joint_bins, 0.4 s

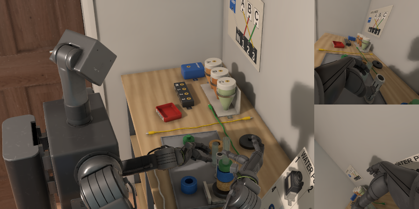R joints 19 29 -12 117 -88 42 -139, 487 -63 1164, -13 99 1, 98 13 15, 81, tips 13 -10 103, 18 89 104, 3 90 105, -11 90 102, -24 88 86. L joints -7 11 -21 121 -45 -68 126, 495 206 929, 85 -18 -50, -21 -98 0, 37, tips 13 -16 104, 20 -65 105, 5 -66 105, -8 -34 55, -18 -33 50. Torso joints 779. Camera -10 -1100 2014, 21 83 -52, 96 -27 -5

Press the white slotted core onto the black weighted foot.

128 128 128 128 128 128 128 255 128 128 128 128 128 128 128 128 128 128 128 128 128 128 128 143 123 127 101 126 137 136 134 127 138 129 128 123 128 128 123 129 128 128 129 128 128 128 128
